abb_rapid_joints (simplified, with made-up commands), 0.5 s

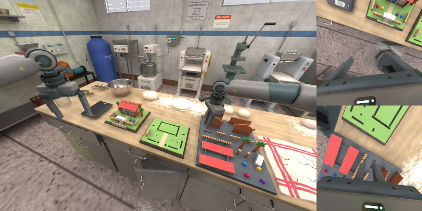R joints 103 56 -106 106 -84 83 -36, 581 -350 118, 0 0 -100, 100 -9 0, 24. L joints 105 57 -88 102 -79 102 -133, 575 365 252, 0 0 -100, 0 -100 0, 128. Torso joints 750. Base. Camera 144 -8 592, 81 -7 -58, -9 -100 0
T_ROB_R: MoveAbsJ [103.1,56.2,-106.1,105.7,-84.4,83.0,-36.4], v10, fine, tool0;
T_ROB_R: g_MoveTo 23.8;
T_ROB_L: MoveAbsJ [105.0,56.9,-87.9,102.1,-78.8,102.4,-133.5], v10, fine, tool0;
T_ROB_L: g_MoveTo 128.0;
Set_torso [749.8];
Set_base [0.0,0.0,0.0];

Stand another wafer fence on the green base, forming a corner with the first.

T_ROB_R: MoveAbsJ [99.8,65.6,-107.4,101.1,-87.6,81.1,-30.2], v300, fine, tool0;
T_ROB_L: MoveAbsJ [105.0,56.9,-87.9,102.0,-78.8,102.5,-133.5], v10, fine, tool0;
Set_base [-0.2,0.0,0.0];
